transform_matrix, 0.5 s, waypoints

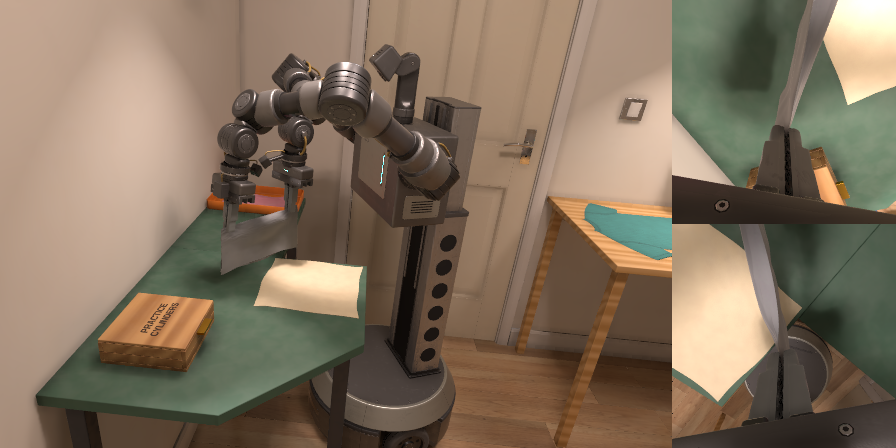R 422 130 165, 5 3 -100, 50 -87 0, 2. L 596 228 165, 12 7 -99, -50 87 0, 2. Base. Camera 709 1288 642, -31 -86 -40, -95 31 7
right matrix: 0.867 0.497 0.048 0.422 0.496 -0.868 0.026 0.130 0.054 0.002 -0.999 0.165; gripper: 0.002
left matrix: -0.859 -0.497 0.123 0.596 -0.492 0.868 0.071 0.228 -0.142 0.000 -0.990 0.165; gripper: 0.002
base: 0.000 0.000 0.000

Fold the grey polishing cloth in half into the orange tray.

right matrix: 0.900 0.434 0.035 0.403 0.434 -0.901 0.022 0.138 0.041 -0.004 -0.999 0.165; gripper: 0.001
left matrix: -0.895 -0.430 0.122 0.584 -0.426 0.903 0.061 0.225 -0.137 0.003 -0.991 0.165
base: 0.000 0.000 0.001
